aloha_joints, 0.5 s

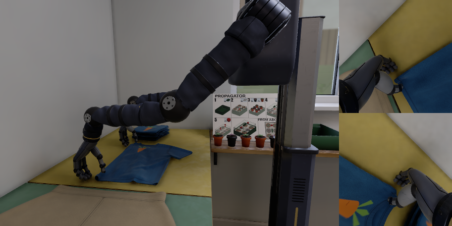R joints 43 7 -22 44 17 -69 10, 637 -196 827, -37 0 -93, 93 1 -37, 49, tips 15 16 125, 21 81 126, 4 79 125, -13 78 121, -27 80 109. L joints 42 6 -25 46 17 -70 15, 632 176 828, -37 -1 -93, -93 -1 37, 48, tips 15 -16 124, 22 -81 126, 4 -78 125, -13 -78 121, -28 -80 109. Torso joints 825. Base. Camera 203 848 1183, 19 -97 -17, -98 -19 -2
[0.741, 0.111, -0.435, 0.803, 0.303, -1.214, 0.257, 0.50, 0.015, -0.016, 0.124, 0.022, -0.081, 0.126, 0.004, -0.078, 0.125, -0.013, -0.078, 0.121, -0.028, -0.080, 0.109, 0.755, 0.116, -0.375, 0.760, 0.295, -1.201, 0.167, 0.51, 0.015, 0.016, 0.125, 0.021, 0.081, 0.126, 0.004, 0.079, 0.125, -0.013, 0.078, 0.121, -0.027, 0.080, 0.109, 0.825, 0.000, 0.000, 0.000]

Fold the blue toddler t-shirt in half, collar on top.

[0.710, 0.137, -0.433, 0.945, 0.282, -1.255, 0.289, 0.49, 0.015, -0.016, 0.124, 0.021, -0.077, 0.126, 0.004, -0.078, 0.125, -0.013, -0.078, 0.121, -0.028, -0.080, 0.109, 0.714, 0.143, -0.370, 0.914, 0.282, -1.240, 0.197, 0.48, 0.015, 0.016, 0.125, 0.021, 0.077, 0.126, 0.004, 0.078, 0.125, -0.013, 0.078, 0.121, -0.027, 0.080, 0.109, 0.826, 0.000, 0.000, 0.000]
